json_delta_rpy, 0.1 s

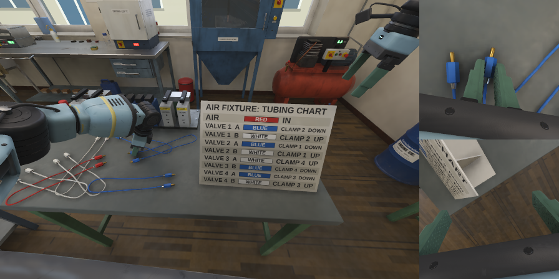R 621 -363 1189, 6 17 -98, 95 -31 0, 110. L 574 370 879, -13 48 -87, 96 27 1, 14. Base. Head 5 44. Camera 169 7 1370, 72 6 -69, 9 -100 0

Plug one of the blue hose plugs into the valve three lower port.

{"left": {"position": {"x": 4.0, "y": 1.3, "z": 10.1}, "rotation": {"roll": 0.0, "pitch": 0.0, "yaw": -4.1}, "grip": 0.00}}
